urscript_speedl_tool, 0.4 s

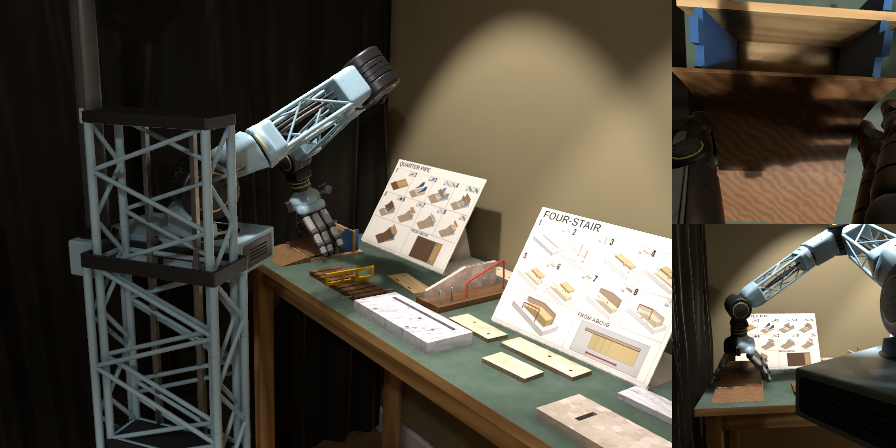R -61 614 2213, 22 96 14, 52 1 -85, 152, tips 0 -92 177, 30 108 170, 0 91 178, -30 107 170. Camera 1505, 0 25 97, 100 -1 0

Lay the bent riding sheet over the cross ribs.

speedl(in_tool([0.002, -0.002, 0.009, -0.07, 0.01, 0.01]), a=5)
rq_move(14)
set_thumb([0.000, 0.000, 0.000])
set_index([0.000, 0.000, 0.000])
set_middle([0.000, 0.000, 0.000])
set_ring([0.000, 0.000, 0.000])
